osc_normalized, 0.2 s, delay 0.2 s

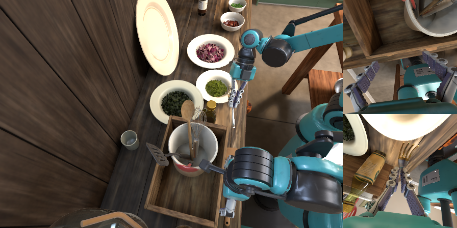R 393 -207 110, 3 56 -83, -97 -17 -15, 6. L 410 157 198, 0 0 -100, 0 -100 0, 116. Camera 523 270 832, 14 -46 -88, -98 -21 -4

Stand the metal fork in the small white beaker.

[0.200, -0.076, 0.098, -0.059, -0.236, 0.226, 1.00, 0.000, 0.000, 0.000, 0.000, 0.000, 0.000, -1.00]
